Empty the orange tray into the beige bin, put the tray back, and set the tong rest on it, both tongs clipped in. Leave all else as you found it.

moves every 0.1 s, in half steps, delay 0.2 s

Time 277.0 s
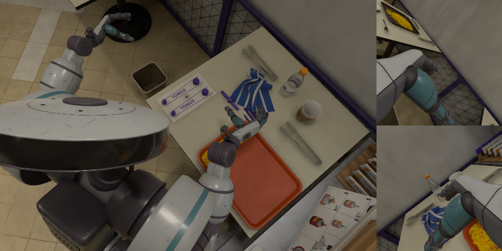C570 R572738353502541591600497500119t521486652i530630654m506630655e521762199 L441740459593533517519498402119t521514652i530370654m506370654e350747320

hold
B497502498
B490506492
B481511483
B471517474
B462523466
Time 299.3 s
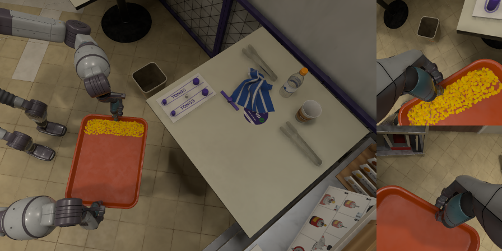C570 R418780257505582557493558419000t522555651i533576653m509574653e308756244 L426780359495581442494442419000t522445652i533426654m509427653e373756459

R500542500e501542493 L501542502e505542502
R500540500e503540492 L501540502e507542501
R500538500e503540492 L501540502e508540503
R500538500e502540490 L501538502e508540503
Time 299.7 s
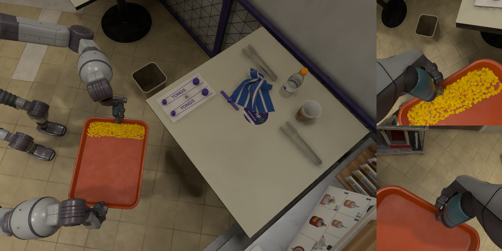C570 R418789257505582557493558419000t522555651i533576653m509574653e308765243 L426789359495582442494442419000t522445651i533426654m509427653e374765459

R500532500e504538489 L501530502e512538503
R500518500e506532488 L500518500e513530500
L498506501
R501494497 L500496500
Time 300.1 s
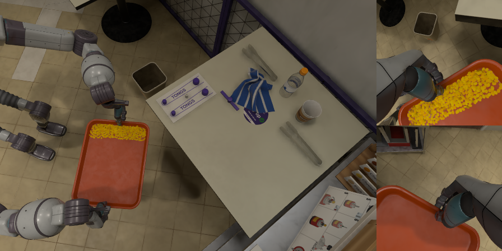C570 R418796257505582557493558419000t522555651i533576653m509574653e309774241 L426797359495582442494442419000t522445651i533426654m509427653e376774460

R499496498
L498502501502500499500
hold
hold
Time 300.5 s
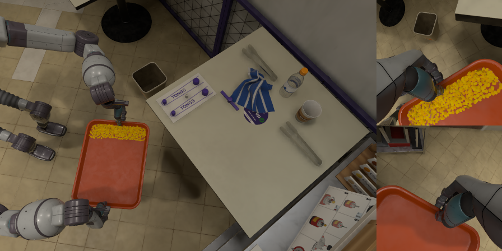C570 R418796257505582557493558419000t522555651i533576653m509574653e310775241 L426797359495581442494442419000t522445651i533426654m509427653e377775460

Le509480514
L500498500e519456526
Le524442533
Le524438531
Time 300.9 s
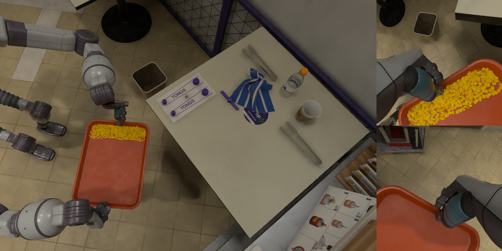C570 R418796257505582557493558419000t522555651i533576653m509575653e309775241 L426797359496582443493442419000t522445651i533426654m509427653e377774461

Le523438529
Le522438527
Le522438523
Le520436519
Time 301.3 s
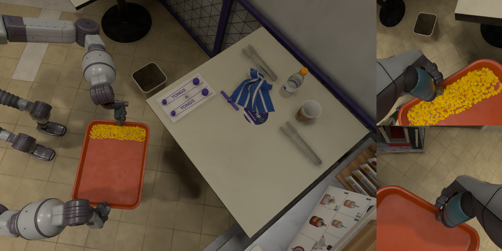C570 R418796257505582557493558419000t522556651i533576653m509575653e309775241 L426797359496582443493442419000t522445651i533426654m509426653e382762467

Le519436516
Le514448511
hold
hold
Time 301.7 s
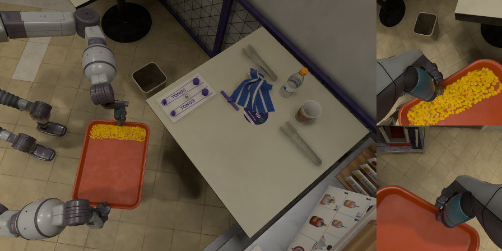C570 R418796257505582557493558419000t522556651i533576653m509575653e310775241 L426797359496582442494442419000t522445651i533426654m509426653e386749471

R487514524496500497500e477500484 L490520525498500496500
R471530550495500494500e457496470 L478542551497502495500
R457546572494502492500e443490459 L466562572497502493500
R452548581496502491500e444480456 L463566580495502489500
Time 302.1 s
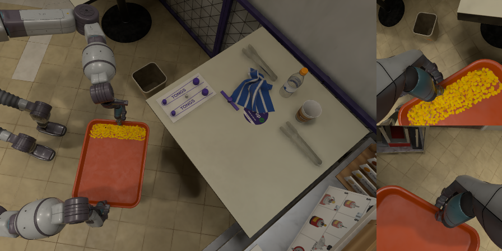C570 R416799260506582556493557418000t522556651i533576653m509575653e308775240 L425800362497581442493442419000t522445651i533426654m509426653e386746474

R448556585496502491500e449490467 L460574583495502489500
R447556588496502491500e456514488 L463574584495504489500
R447558588494502492500e463532507 L463574584496504491500
R448558587494502492500e466540516 L463572584496502491500
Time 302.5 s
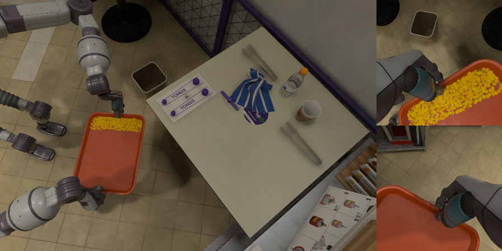C570 R407809276513584553496554416000t521556651i533576653m509575653e297773232 L417814378501579439487439421000t522445651i533426654m509426653e375750492

R448556587496502491500e469542519 L463572584496502491500
R451556588496502491500e474544524 L463574584495502489500
R462556591496502491500e487546533 L473572588495502489500
R476552594494502492500e501546544 L488568590496502491500
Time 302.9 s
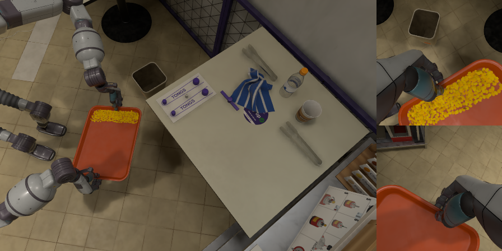C570 R396821294520585549498551414000t521556651i533576653m509574653e290781234 L410830396505577436481438424000t522445651i533426654m509426653e360749509

R499550596495502494500e524548555 L513562591496502491500
R523542595495502494500e542544564 L537554591497500493500t502482491m499511494
R548534592496502495500e560538571 L556546589497500495500
R561528586496502495500e568530574 L568536583497500495500
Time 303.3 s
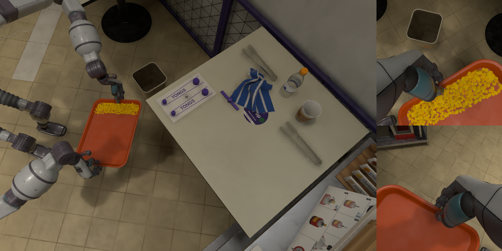C570 R394832314526585546499548412000t521556651i533576653m509575653e289791243 L409843414508573433475436427000t522444651i533426654m509426653e347745521

R567526583497502495500e569524575 L572534581497500495500
R567526583497500495500e566520577 L574532580499500494500
R567524585497500495500e567516579 L574530580499500494500
R567526583496502495500e563512581 L576532579497500495500
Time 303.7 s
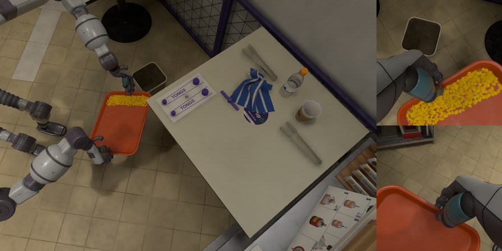C570 R407839332530585544500546411000t521556651i533576653m509574653e302797258 L423851432510571431473435429000t522445651i533426654m509427652e343742524

R568524583496502495500t501516493m499488494e562506583 L576532579497500495500
R569524584497502495500e560502584 L576532579499500494500
R569524584497502495500e558500583 L574532580499500494500
R567526583497502495500e555496587 L575532577499500494500
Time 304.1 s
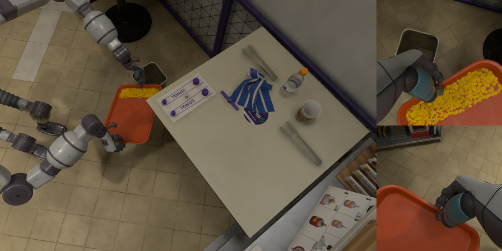C570 R421844349532585542501544410000t521556651i533576653m509574653e316800275 L439858449512570429469435431000t522445651i533426654m509427652e344743524

R567526583495502494500e553492588 L575534577497500495500
R568524583e550486591 L575532577
R567524583497500495500e550484596 L573534578500500496500
R568522583497502493500e549474594 L575532577499500494500
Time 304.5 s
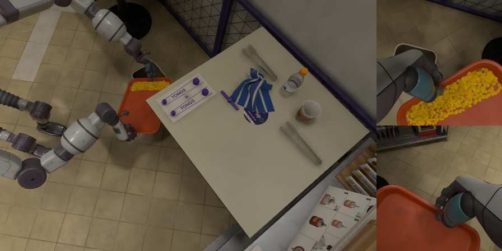C570 R435850366536584540501542409000t521556651i533576653m509574653e328799293 L455865466514568428466434432000t522445651i533426654m509427652e347747520

R567526583e563454585 L575536577499500494500
R566524582497502495500e575432577 L574534576497500495500
R557520568496502495500e566430568 L563530563497500495500
R545516556496502495500e551436564 L551526551
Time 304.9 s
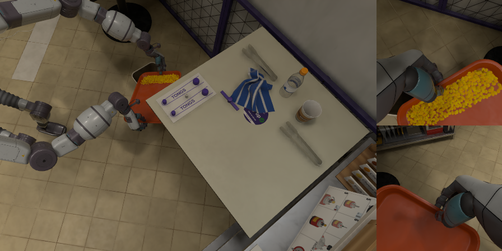C570 R449855384539584538502541409000t521556651i533576653m509574653e339793313 L470872483515566427463435434000t522445651i533426654m509427652e353757511

R534512548497500495500e538448561 L542522542499498494500
R517506536493500490500e519470544 L527522529495498489500
R499504525492500488500e502496523 L508526516494498487500
R491502513494500492500e497506508 L498520505496498491500
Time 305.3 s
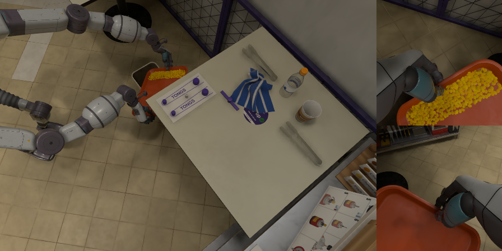C570 R458859396542583536503539408000t521556651i533576653m509574653e351780327 L481877495517564425461435435000t522445651i533426654m509427652e362768494

Re499502503 L500504500
R500498500499502498500
hold
hold
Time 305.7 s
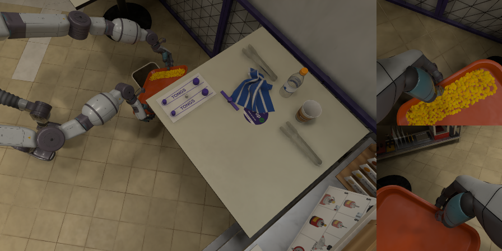C570 R458859398547582533505535407000t521556651i533576653m509574653e351780330 L481880496521560423458435437000t522445651i533426654m509427652e364772488

R498498501 Lt502482493i498513495
hold
hold
L500500500
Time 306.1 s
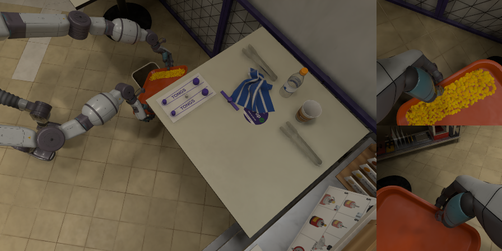C570 R458859398547582533504535407000t521556651i533576653m509574653e351780330 L481880496521560423458435437000t522445651i533426654m509427652e364772488

hold
hold
hold
hold
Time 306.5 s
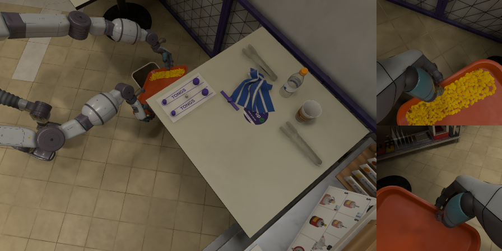C570 R458859398547582533504535407000t521556651i533576653m509574653e351780330 L481880496521560423458435437000t522445651i533426654m509427652e364773488

hold
hold
hold
R498500501497500499500
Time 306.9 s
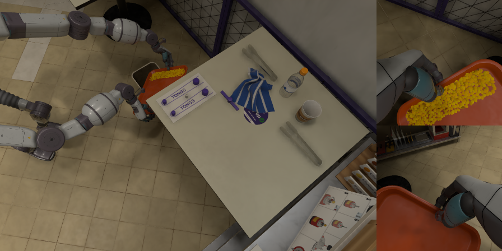C570 R458859398547582533504535407000t521556651i533576653m509574653e351780330 L481880496521560423458435437000t522445651i533426654m509427652e364773488

R493500508495500494500 L499508503497500495500
R486500513493500490500 L495516507494500487500
R483498515492500488500 L491518509491500486500
R485492514492500488500 L493510508492498488500
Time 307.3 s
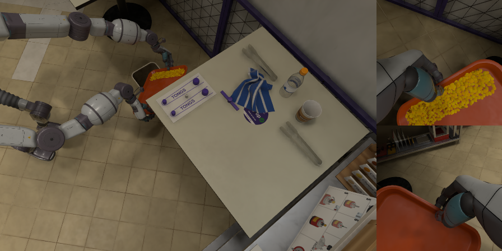C570 R457859399549581531505533406000t521556651i533576653m509574653e351780331 L481881496522559422456435438000t522445651i533426654m509427652e364773487

R485488511493500490500 L495502507496498491500
R489486510494500492500 L494498505496500491500t503478490i498511496m499509496
R489486510495500494500 L495496504497500493500
R488488508495500494500 L497496504497498493500
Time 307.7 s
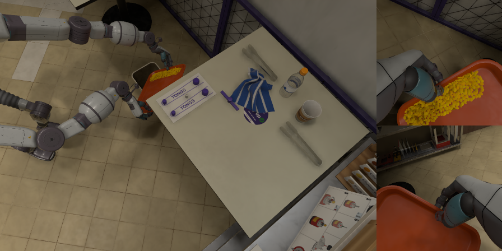C570 R454858401555578528508528404000t521556651i533576653m509574653e349782331 L479882498527553419451436441000t522445651i533426654m509427652e363777484

R488488508497500493500e502498499 L496496506497498493500
R488488508497500493500 L495496507496500491500
R488486508495500494500 L495496507496500491500
R488488508495502494500e492512506 L494498505495498494500
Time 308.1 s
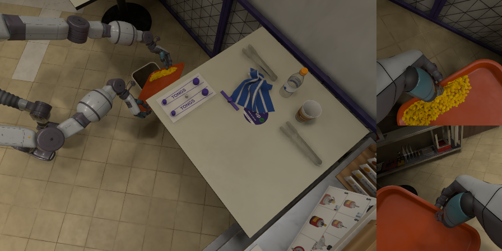C570 R452855403559576526510525404000t521556651i533575653m509574653e349782330 L479881499529549418448436443000t522444651i533425654m508426653e360778486

R489486510494502492500e486518509 L495496507495498494500
R486488509494500492500e486518507 L495496507497500493500
R486488509495500494500 L495496507497500493500
R487488506495502494500 L494498505497500493500
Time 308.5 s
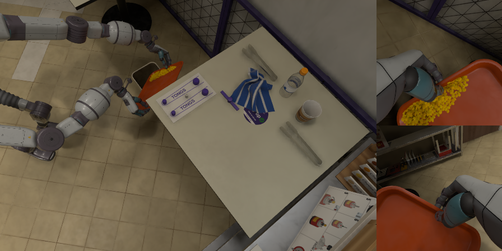C570 R449853405563574523510521403000t521555651i533575653m509574653e348784331 L477881499532544416444437446000t522444651i533425654m508426653e358780487

R486490509494502492500 L494498505496498491500
R486490509494500492500e487514506 L494498505496498491500
R486490509497500493500e483520506 L495496507495500494500
R486490507497500493500e485518505 L495496504495500494500
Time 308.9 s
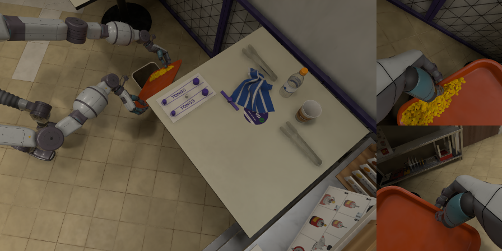C570 R447851407567571520511517402000t521555651i533575653m509574653e346786332 L476880500534540415441439447000t522444651i533425654m508426653e357781487

R488488508494500492500 L495498503497498493500
R487488511494500492500 L492498506497498493500
R490486511494500492500 L493496508494498492500
R495486509495498494500e490510507 L493498508494496492500e524500471
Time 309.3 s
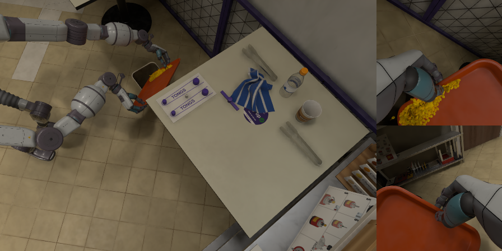C570 R445848408571568518512513402000t521555651i533575653m509574653e343789333 L475879501536536414438440449000t522444651i533425654m508426653e356783486

R502486508493496495500e490512507 L493500508495494494500e508504485
R503486510493494495500e492510506 L492500511495494494500e487510506
R503482510494494492500t502516494i498488496 L490500511495494494500e474514519
R503482510494494492500 L490498511495492494500e471514523
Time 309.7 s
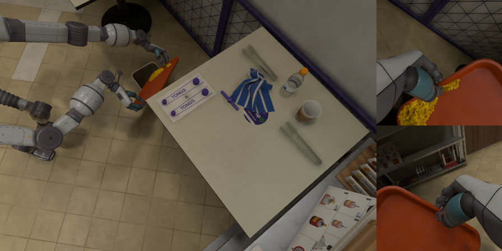C570 R444845410573566517515508402000t521555651i533575653m509574653e342790335 L474879502540530413436441450000t522444651i533425654m508426653e358783483

R506482508493496495500 L492498511493492495500e470514516
R504484509493496495500 L490498511493492495500e475516512
R503486510493494495500t503518493i499490496m500490495e500502500 L490500511495494494500e476516509
R503482510494494492500e496506500 L490498511495494494500e478514506
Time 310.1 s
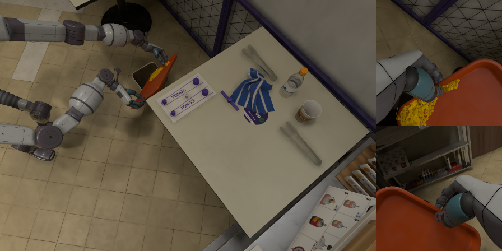C570 R445842413575563517520503402000t521554651i532574653m508573653e342790335 L472878504545524414436441450000t522444651i533425654m508426653e352786487

R502484508495494494500e492510502 L489500510495492494500
R502484508495494494500e493508503 L489500510495492494500
R500484509494494492500 L488500512495492494500
R498484510492496493500 L490500511495492494500
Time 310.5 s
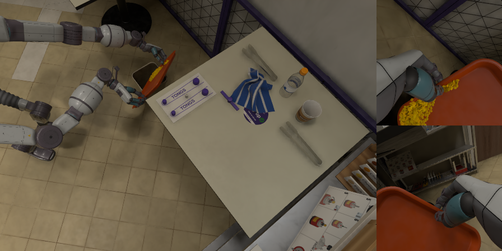C570 R446839415577561519525498403000t521554652i532574653m509573653e342791336 L470878506550518415436442450000t522444651i533425654m508426653e347789489

R500486509492496493500 L489502510495492494500
R501484511494494492500e495506503 L488500512494494492500
R501482511494494492500e491510500 L486502513494492492500
R499482512493494495500e492510502 L485502514492490493500e481520493
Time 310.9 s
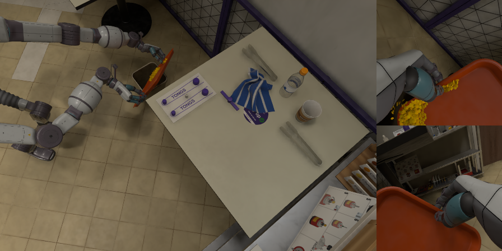C570 R446836418579558519529492405000t521554652i532574653m509573653e342790336 L468878508555512417436443449000t522444651i533425654m508426653e343792489

R502482513492492493500 L480504514493490495500e474524492
R502480514492492493500 L480504514493490495500e477520493
R502480514492490493500 L480506514492488493500e476520496
R501480515492490493500 L480506514492488493500e475520494
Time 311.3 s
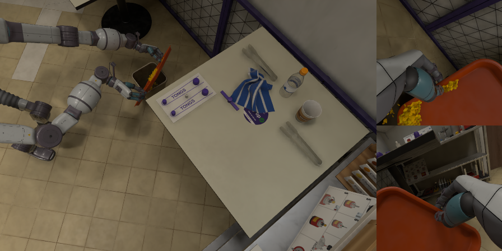C570 R447833421581555521534486407000t521554652i532574653m509573653e340792337 L465878510560505420436443448000t522444651i533426654m508426653e340795488

R500484513491492491500e500502496 L477508513492488493500e476522492
R498482514491492491500e495506498 L477506513494490492500e480520490
R495482513492492493500t503519491m499491495e494510496 L477508513494490492500
R497482512494492492500e494508496 L479506512492488493500
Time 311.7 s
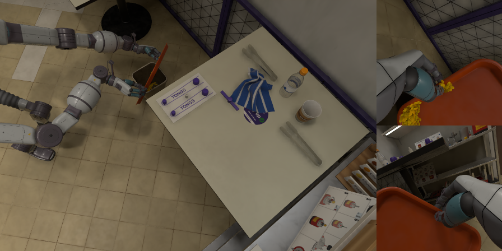C570 R447829425582552524540479411000t521554652i532574653m509573653e342790337 L461879513565497424436444447000t522444651i533426654m508427653e335799487

R497484512493492490500e492508497 L477508511492488493500
R495482513491492491500e492508497 L477508511492490493500
R493484512493490490500e490510494 L477508511494488492500e493514481
R491486509495490489500e489512490 L476508509495488489500e491516477
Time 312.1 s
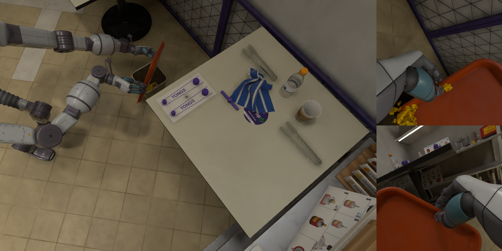C570 R446826429583549527544472415000t521554651i532574653m509573652e340792337 L458879515570490429437445446000t522444651i533426654m508427653e330803485

R491488504494490487500e489514485 L477508507495488489500
R489490505496490487500e488516484 L477508507495486489500
R490492503496490487500e487514482 L477506507495486489500
R487492502496490487500e486514480 L474508506496486487500
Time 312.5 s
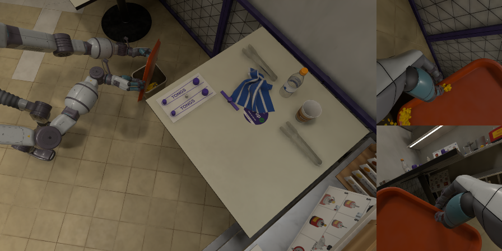C570 R445824432584544532549465420000t521553651i532573653m509572652e338794336 L453880516574482435437447443000t522445651i533426654m508427652e328806481

R487492500495490485500e486514480 L474508506496488487500
R487494500498490486500e486514480 L474510501497488488500e508508476
R488494497498490486500e485514478 L477510502497488488500e508508476
R488494497498490487500e486514480 L479508501497488488500e511504481
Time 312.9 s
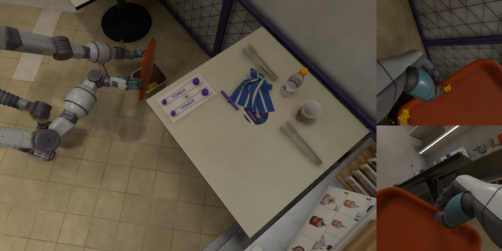C570 R442823434585538537552458426000t521553651i532573653m509572652e335797333 L449881517577473442437451440000t522445651i533426654m508427652e326809477

R494496496498494492500e491508486 L486506502e509500491
L492504502499496498500e505498497
R499494494 Le503496501
Rt503521492i499492497m499493497 L498502501
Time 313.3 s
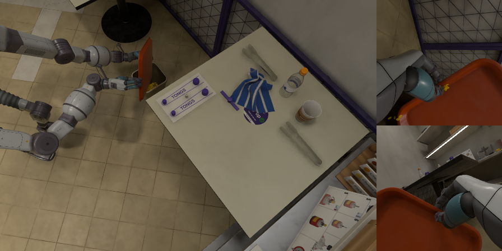C570 R440823435584533542554454429000t521553651i532573652m509572652e333800330 L445882517579467448438454436000t522445651i533426654m508427652e327811473

hold
hold
hold
hold
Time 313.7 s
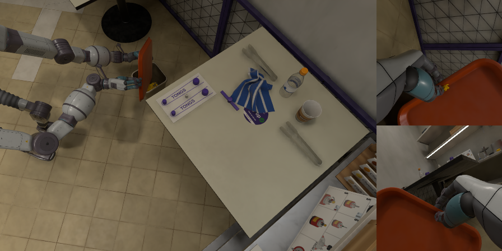C570 R440823434584533542554454429000t521553652i532574653m509573653e333800330 L445882517579467448438454436000t522445651i533426654m508427652e327810473

hold
hold
hold
R496476482496502495500 L498496481495498498500
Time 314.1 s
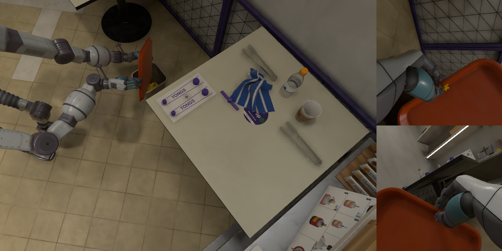C570 R440823434584533542554454429000t521553652i532574653m509573653e333800330 L445882517579467448438454436000t522445651i533426654m508427652e327810473

R490456469491502495500 L496488460492498497500
R485444460490502494500 L492484446489498496500e429552434
R485444460490500494500 L491480449488498494500e444540438
R486446462488500494500 L490484447488498494500
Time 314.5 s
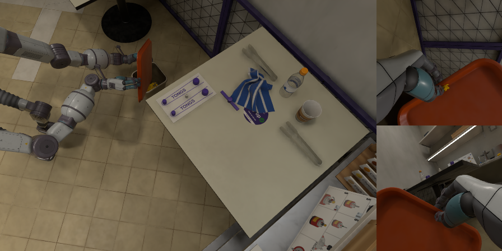C570 R439818431585534541553450431000t521553652i532574653m509572653e333800326 L445880511578464449438452438000t522445651i533426654m508427652e320815468

R484444468488502493500e513486454 L493486448487498495500
R480436485484502490500e518480469 L495488452483498493500
R476430505479500488500e522478485 L494496461478498491500
R471432527476500487500e521478503 L495502471475498490500
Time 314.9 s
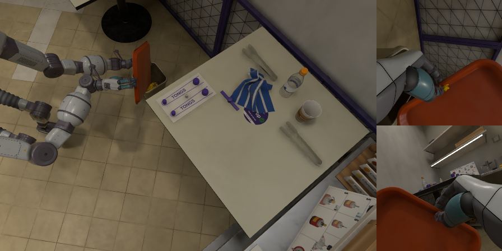C570 R435807425586533538551442436000t521553652i532574653m509572653e335798317 L444875500577456453436450442000t522445651i532426654m508427652e309823456

R469438542476500487500e509494523 L497508479475498490500
R471440550476500487500e496506533 L499508483474498488500
R469442550476500487500 L501506484474498488500
R467442551475500485500t504522491 L502502481475498490500
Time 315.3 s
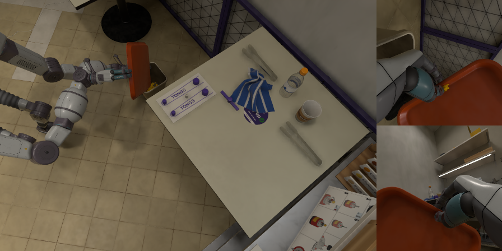C570 R430795432588533533547428448000t521553652i532574653m509572653e339794317 L443874494573443462432446450000t522445651i532426654m508427652e309824450

R467444551477500484500e507494532 L501502479475498490500
R470448548479498488500e494506534 L501502479476498492500
R474456539481500489500e495504527 L500502482480498492500
R483468524489500492500
